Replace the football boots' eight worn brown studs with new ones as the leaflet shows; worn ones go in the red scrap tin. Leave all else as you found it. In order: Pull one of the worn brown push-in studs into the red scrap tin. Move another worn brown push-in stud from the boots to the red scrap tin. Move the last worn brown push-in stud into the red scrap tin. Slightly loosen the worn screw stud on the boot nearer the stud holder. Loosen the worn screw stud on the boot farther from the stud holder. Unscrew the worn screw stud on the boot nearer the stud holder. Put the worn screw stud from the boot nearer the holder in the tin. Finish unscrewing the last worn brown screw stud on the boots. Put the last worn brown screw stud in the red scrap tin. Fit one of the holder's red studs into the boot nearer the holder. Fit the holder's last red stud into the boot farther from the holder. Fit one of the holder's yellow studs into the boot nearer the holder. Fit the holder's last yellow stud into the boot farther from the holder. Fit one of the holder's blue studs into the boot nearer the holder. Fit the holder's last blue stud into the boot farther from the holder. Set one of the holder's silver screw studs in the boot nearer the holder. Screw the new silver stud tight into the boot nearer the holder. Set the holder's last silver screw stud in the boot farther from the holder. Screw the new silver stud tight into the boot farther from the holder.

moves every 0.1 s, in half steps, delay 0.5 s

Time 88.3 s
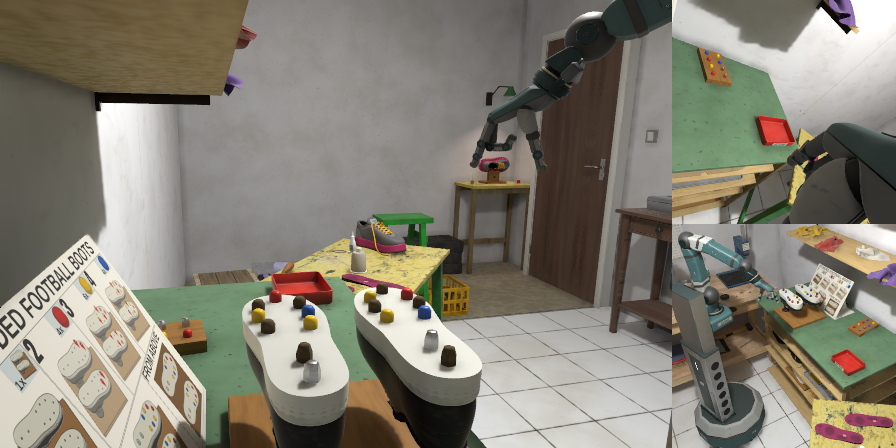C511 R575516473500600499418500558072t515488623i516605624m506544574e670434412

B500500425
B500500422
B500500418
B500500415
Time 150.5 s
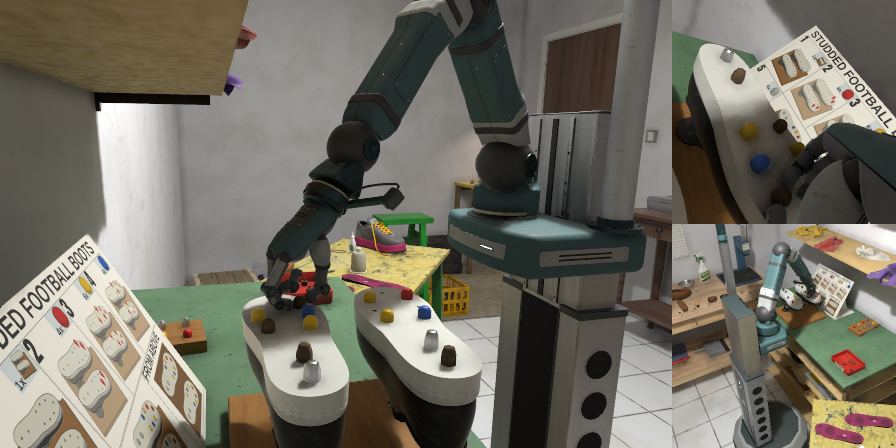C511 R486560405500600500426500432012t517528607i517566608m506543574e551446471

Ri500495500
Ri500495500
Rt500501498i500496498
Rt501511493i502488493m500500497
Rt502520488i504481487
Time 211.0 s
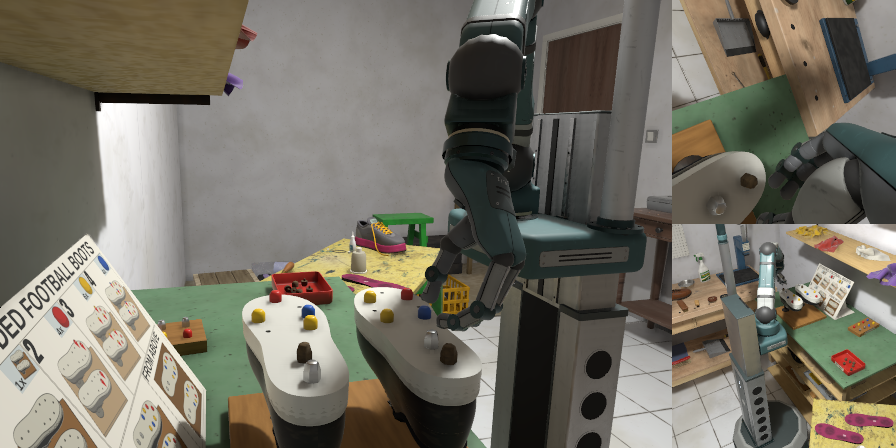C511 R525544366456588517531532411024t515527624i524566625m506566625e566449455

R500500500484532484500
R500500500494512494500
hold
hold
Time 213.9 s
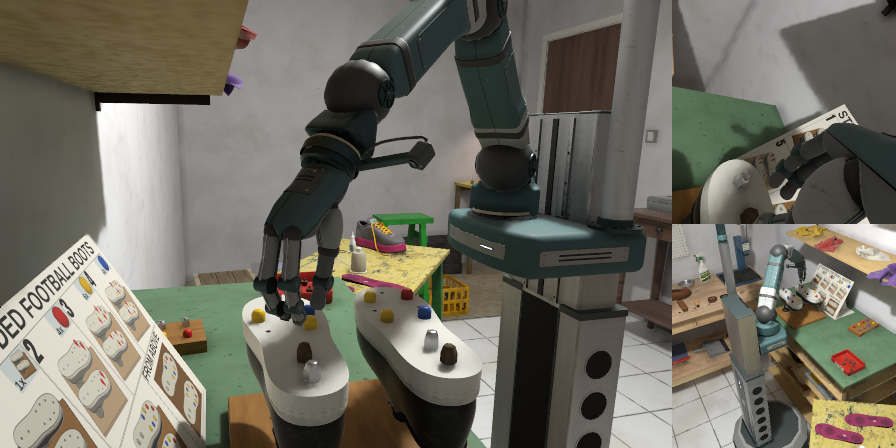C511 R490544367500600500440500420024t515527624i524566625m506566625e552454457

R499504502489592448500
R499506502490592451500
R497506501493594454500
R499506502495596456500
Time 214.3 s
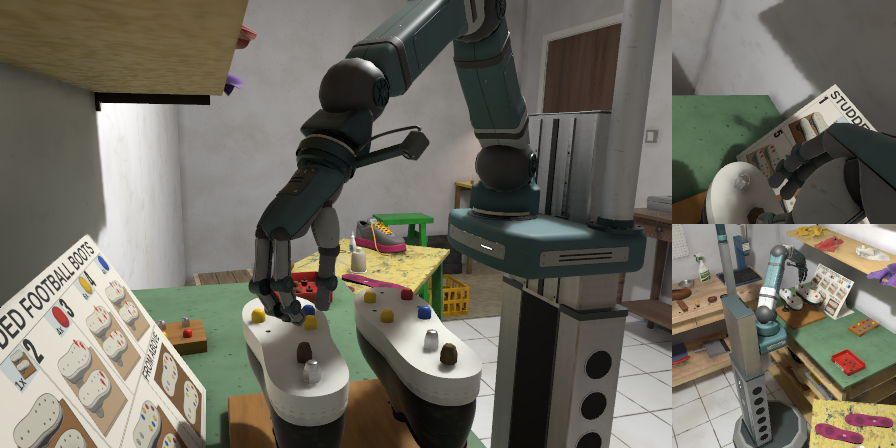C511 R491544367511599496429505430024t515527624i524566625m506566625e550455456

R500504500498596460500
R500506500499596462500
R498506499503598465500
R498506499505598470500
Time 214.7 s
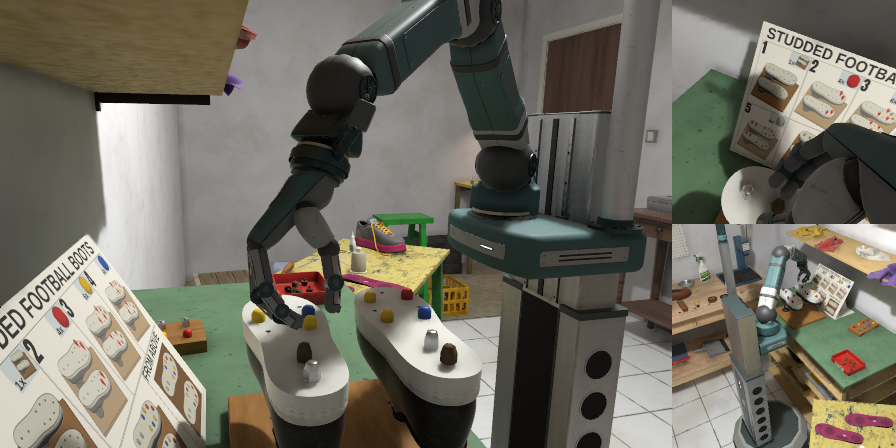C511 R492545366538586465408538492024t515527624i524566625m506566625e549457455

R500508500508598473500
R500506500510598476500
R500508500513600479500
R500510500514592483500
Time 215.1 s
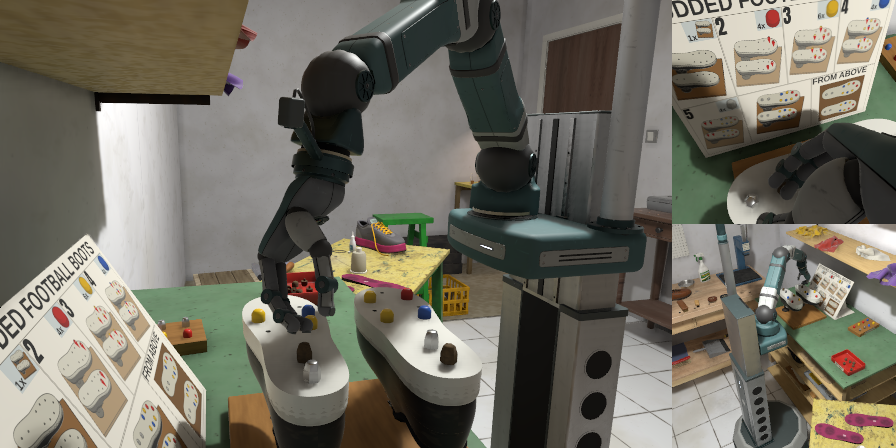C511 R492546365528574439437562546024t515527624i524566625m506566625e548459452

R500518500509558490500
R498524499505516497500
R499518502500460500500
R498514499497414501500
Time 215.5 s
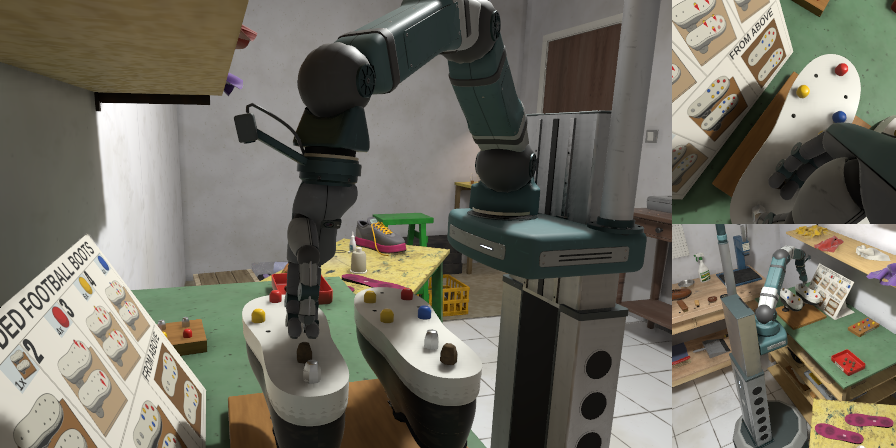C511 R490547364497574433495566575024t515527624i524566625m506566625e547464448

R499512497496390505500i500506502m500503501
R499510497496384507500i500507502m500504501
R501510498495382509500i501508503m500505502
R501510498496382511500i501509503
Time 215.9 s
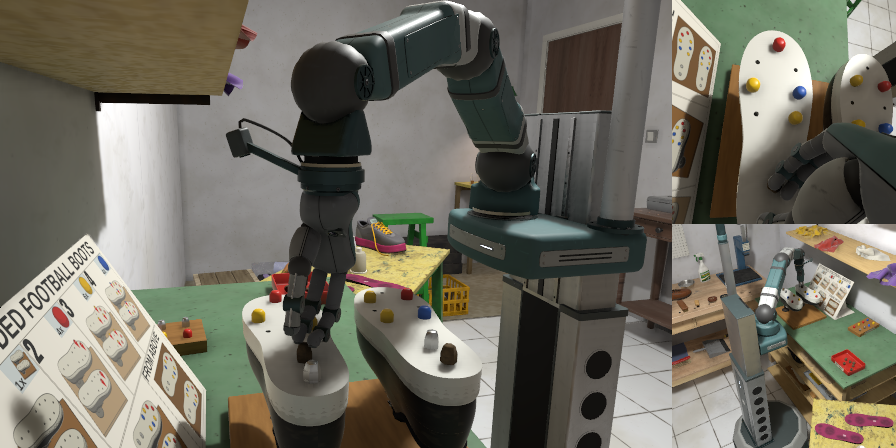C511 R490550365476580445532560573021t515527624i524563624m506564625e545471443

R503510499498382514500i501510503m501505502
R503512499498382514500i501511502
R503512499499382516500i501511502
R503512499501382517500i502512502
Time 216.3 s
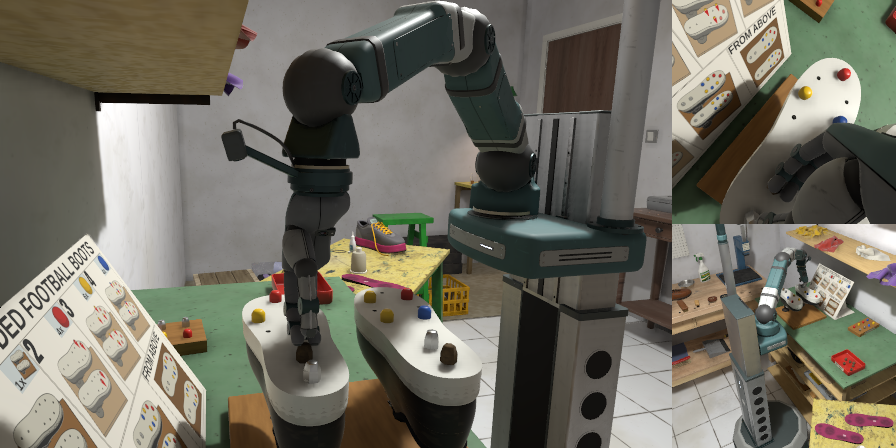C511 R491550365515579440477562575020t515528624i523561624m506564624e544469445

R503512499505380518500i502513503
R503512499507378519500
R503514497509378518500i502514503m501505501
R503514497511378518500m501504501
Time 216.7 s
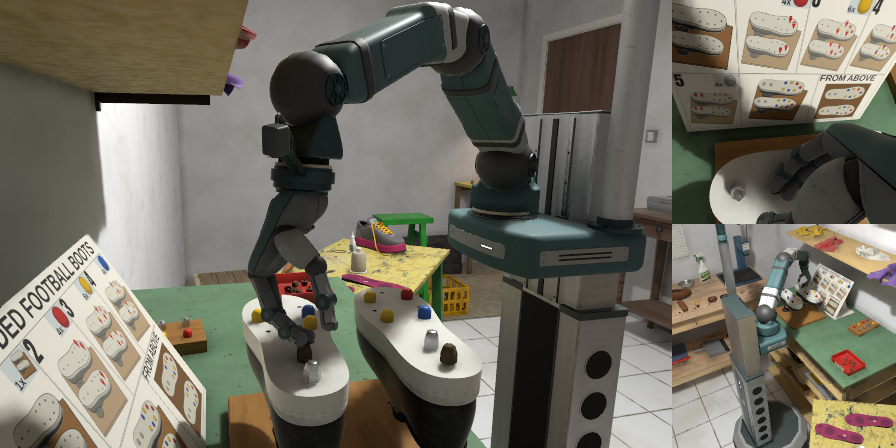C511 R492550367549581466425558531021t515528624i523562624m506565625e542469447

R503514497512376516500i502515503
R503514499514376515500i502516503
R503514499517376514500
R501516498517374512500i502517503
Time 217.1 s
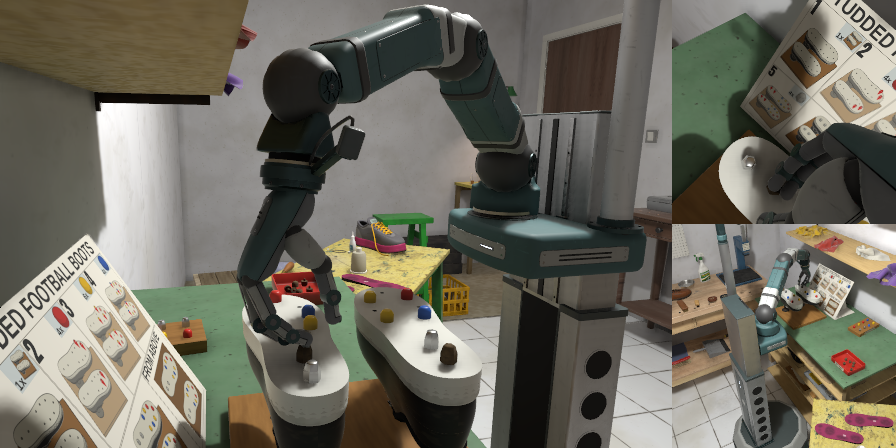C511 R492550369548587511420548463022t515528624i524562624m506566625e541471445

R501516498518374510500m500501500
R501516498517376507500i502518503
R498516499517376505500i502519503
R498514499517376505500i503520503m501500501
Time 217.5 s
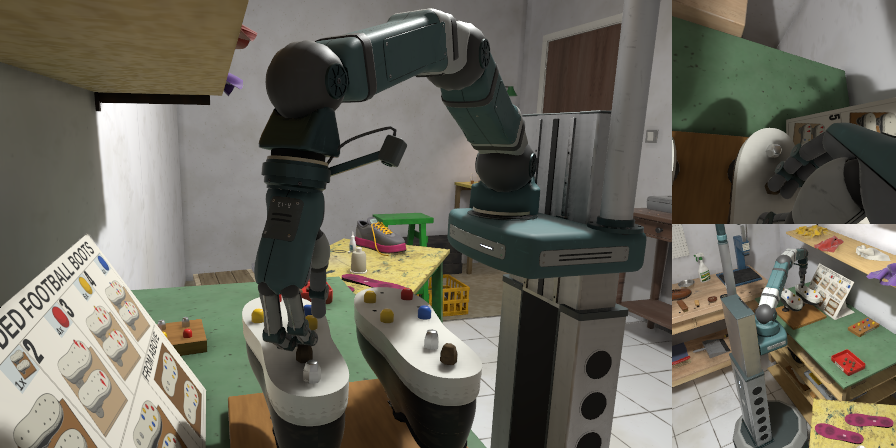C511 R491550370510589545469546417023t515528624i523563625m507567626e542475442

R498514499516376503500
R498514499515378500500i503521503
R498516499513378500500i503522503
R496514501511378499500m501501500
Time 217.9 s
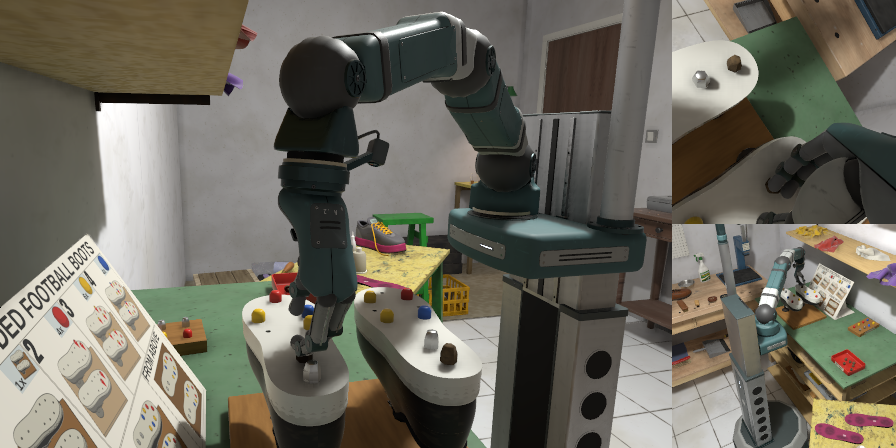C511 R489550369462582542538555426023t515528624i523562625m506567625e543477439

R496514501509380499500i503523503
R496514499507390498500
R498504499504428499500i503523502m501500500
R498494499503470499500i502523502
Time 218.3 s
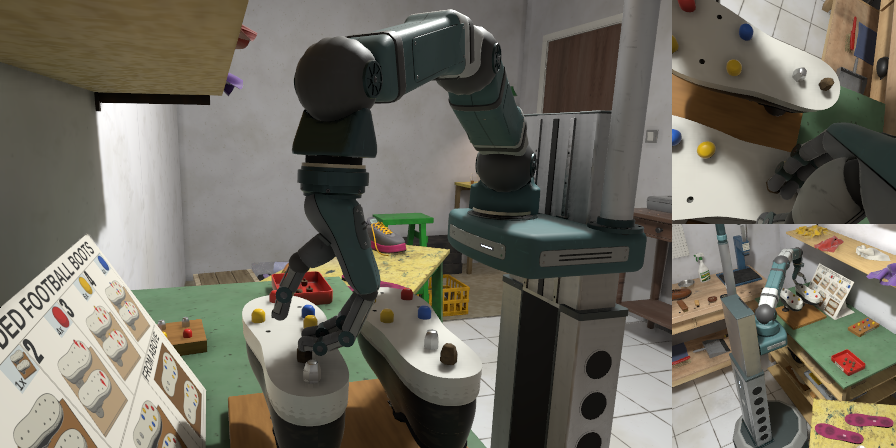C511 R488550367438578505577562485022t515528624i523563625m506566626e545476439

R500496500m500498499
R501500503
Ri500502500
Ri498485498m499500500
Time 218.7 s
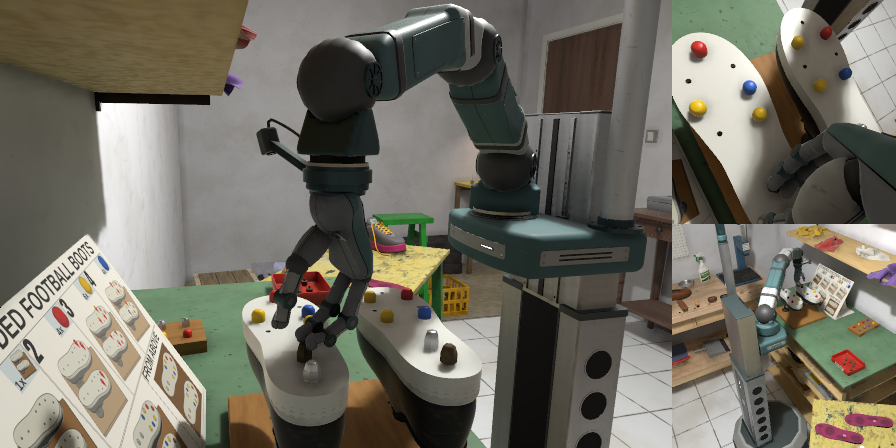C511 R489549365453579461562561550023t515528624i524564625m507567626e545473441

Ri498482498
Ri499487498
R500500500500506500500i499492499
R500500500497546501500i499494499
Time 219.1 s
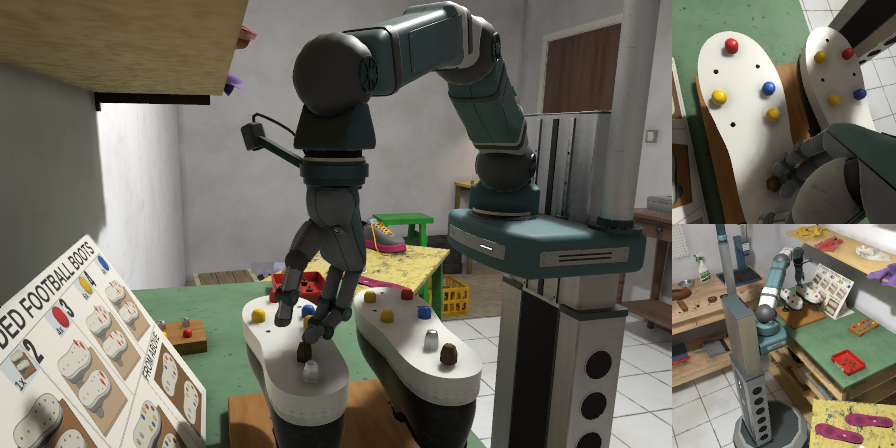C511 R489548365459580457555560558033t515527624i526585628m507566625e545472442

R500500500496588501500i500498500
R500500500495612503500
R500500500494616500500i500501500
R499500502491618501500
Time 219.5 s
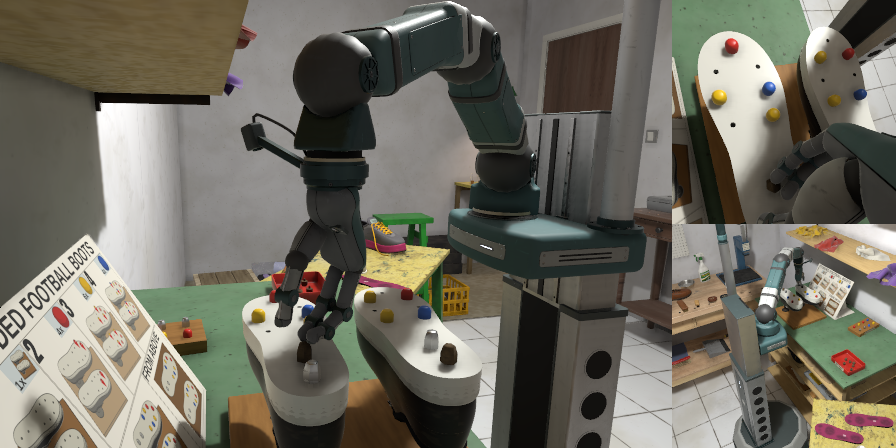C511 R489548365459580457555560558026t515527624i524571626m506566625e545472442

R501500504487618500500
R501500504486620498500
R501500503487622496500
R500500500485622493500
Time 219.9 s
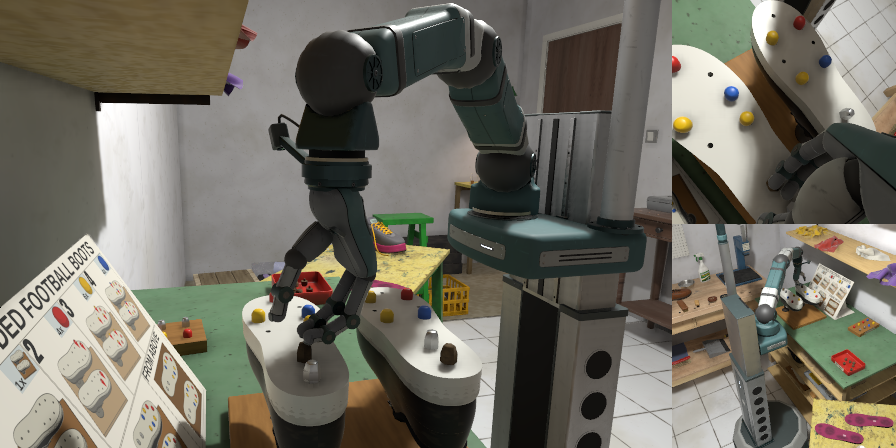C511 R488548366441579481576561522023t515527624i524565625m506566625e545474440

R501502503485622493500
R501500503484622491500
R501500503485622489500
R502500501485622487500
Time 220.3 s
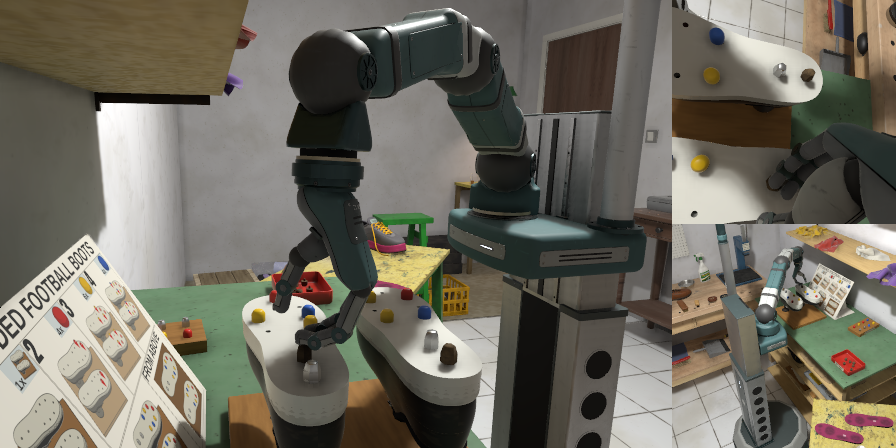C511 R488548369445579526565560454024t515528624i524566625m506566625e544477439

R502500501485622487500
R499498502488620486500
R499498502488620484500
R500500500491620482500
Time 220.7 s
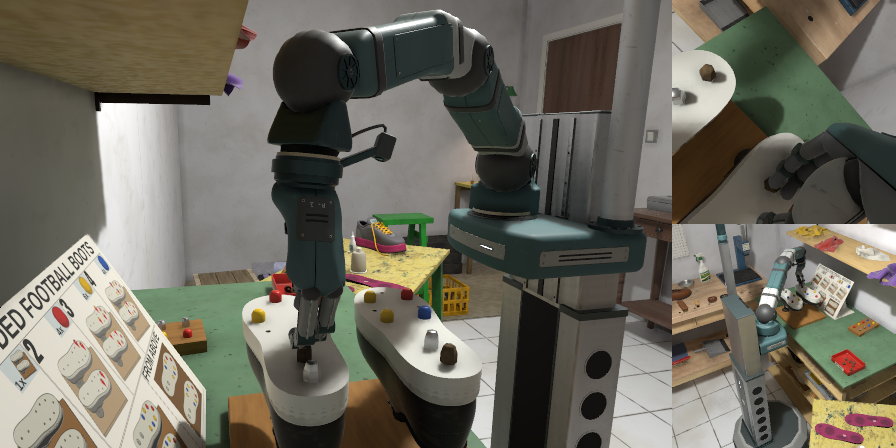C511 R490549370485585550506551414024t515528624i524566625m506566625e542477441

R500500500493620481500
R498500499495620482500
R498500499497616482500
R499500497499616483500
